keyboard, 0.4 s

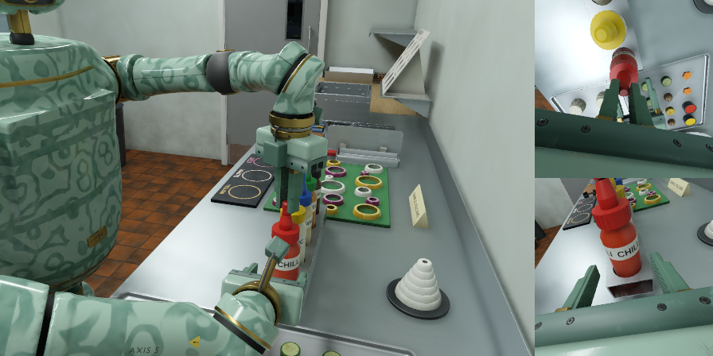R 26 402 533, 24 31 92, 97 1 -26, 72. L 40 296 588, 0 100 0, 71 0 -71, 15. Base. Camera 1387, 1 39 92, 100 -2 0

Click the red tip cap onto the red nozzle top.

L> f1 z10
